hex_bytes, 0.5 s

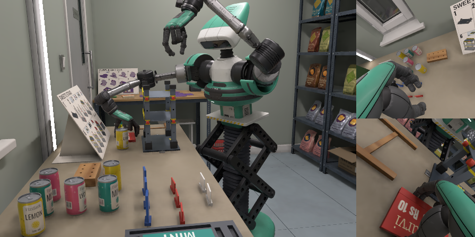R -267 395 1539, 2 100 0, 99 -2 17, 84, tips 16 -5 124, 24 93 126, 6 94 125, -9 41 66, -22 40 59. L -5 -9 1121, 8 100 6, 83 -9 55, 28, tips 15 -25 124, 24 -68 125, 6 -68 125, -10 -40 66, -22 -39 60. Base. Camera 1229, 0 20 98, 100 2 0

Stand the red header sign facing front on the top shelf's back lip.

8017FF79E8008008005278199997E97F47397FC8007757E97F77FD7C280B8007DE800800800800800800B62800800800800800800800800800800800800800800800800800800
